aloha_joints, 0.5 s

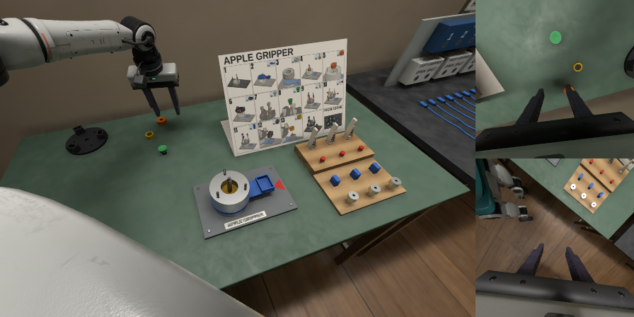R joints 120 63 -91 102 -70 112 -30, 401 -330 309, -1 0 -100, 96 -28 -1, 57. L joints 101 59 -116 67 -86 69 -137, 561 512 81, 16 11 -98, -57 82 0, 56. Torso joints 396. Base. Camera 140 35 512, 59 29 -76, 44 -90 0
[1.764, 1.023, -2.018, 1.174, -1.497, 1.207, -2.393, 0.44, 2.095, 1.092, -1.589, 1.788, -1.217, 1.952, -0.526, 0.45, 0.396, 0.000, 0.000, 0.000]

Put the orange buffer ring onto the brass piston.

[1.653, 0.987, -2.006, 0.969, -1.501, 1.099, -2.396, 0.44, 2.095, 1.092, -1.590, 1.788, -1.217, 1.952, -0.526, 0.45, 0.396, 0.000, 0.000, 0.000]
